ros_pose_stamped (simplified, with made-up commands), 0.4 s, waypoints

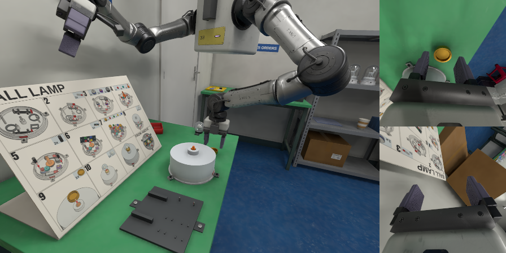R 661 185 402, 34 55 -76, -24 83 50, 94. L 204 261 55, 0 0 -100, -64 77 0, 56. Base. Camera 655 778 380, -49 -79 -36, -86 51 7
right_pose: {position: {x: 0.6610, y: 0.1850, z: 0.4022}, orientation: {x: -0.066, y: 0.936, z: 0.279, w: 0.204}}
right_gripper: {position: 0.0940}
left_pose: {position: {x: 0.2044, y: 0.2609, z: 0.0549}, orientation: {x: -0.338, y: 0.941, z: -0.002, w: 0.001}}
left_gripper: {position: 0.0556}
base: {forward: 0.0000, left: 0.0000, turn_left: 0.000}

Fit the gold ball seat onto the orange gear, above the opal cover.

right_pose: {position: {x: 0.6614, y: 0.1853, z: 0.4026}, orientation: {x: -0.066, y: 0.936, z: 0.280, w: 0.204}}
left_pose: {position: {x: 0.2058, y: 0.2615, z: 0.0206}, orientation: {x: -0.338, y: 0.941, z: -0.002, w: 0.001}}
base: {forward: -0.0001, left: -0.0001, turn_left: 0.000}
